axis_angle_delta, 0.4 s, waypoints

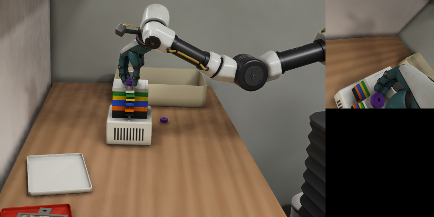R 669 -311 209, 0 0 -100, 35 -94 0, 33, tips 15 22 124, 24 70 125, 6 70 126, -10 42 58, -22 41 53. Base. Camera 948 1263 623, -23 -93 -30, -97 22 5

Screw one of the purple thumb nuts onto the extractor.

position: -0.1 -0.1 0.0; rotation: 0.00 -0.01 1.00 48.9; thumb: 0.0 0.1 0.0; index: 0.0 0.1 0.0; middle: 0.1 0.1 0.0; ring: 0.0 -0.1 0.5; little: 0.0 -0.1 0.5
base: 0.0 0.0 0.0
